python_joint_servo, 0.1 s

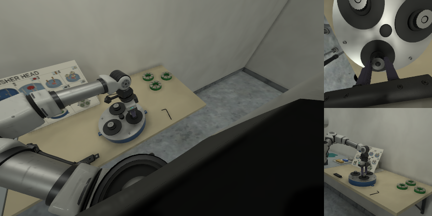R joints -55 108 94 126 78 76 -160, 626 -55 106, 0 -1 -100, 100 2 0, 31. Torso joints 618. Base. Camera 236 -35 602, 54 -29 -79, -47 -88 0
arm.servo_j([-0.962, 1.877, 1.639, 2.197, 1.356, 1.333, -2.794])
arm.gripper.move(0.031)
torso.move(0.618)
base.move(0.000, 0.000, 0.000)

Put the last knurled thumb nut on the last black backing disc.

arm.servo_j([-0.959, 1.870, 1.655, 2.200, 1.373, 1.323, -2.798])
arm.gripper.move(0.000)
